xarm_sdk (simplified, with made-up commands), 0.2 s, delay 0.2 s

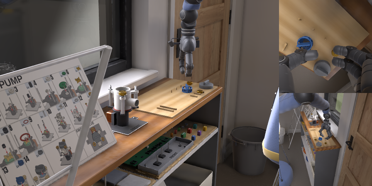R 664 -296 926, -1 1 -100, 60 -80 -1, 32, tips 0 -28 159, 15 26 160, -15 26 160. Camera -174 1274 1427, 54 -78 -32, -82 -57 0
arm.set_servo_cartesian([664.4, -295.7, 926.1, -179.5, 0.1, 37.0])
arm.set_gripper_position(176)
arm.move_thumb(0.0, -27.9, 158.9)
arm.move_index(15.2, 26.1, 160.3)
arm.move_middle(-15.2, 26.3, 160.1)

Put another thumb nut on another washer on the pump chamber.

arm.set_servo_cartesian([668.5, -333.4, 897.2, -179.9, 0.5, 38.0])
arm.set_gripper_position(177)
arm.move_thumb(0.0, -28.0, 158.9)
arm.move_index(15.2, 26.2, 160.2)
arm.move_middle(-15.2, 26.3, 160.0)
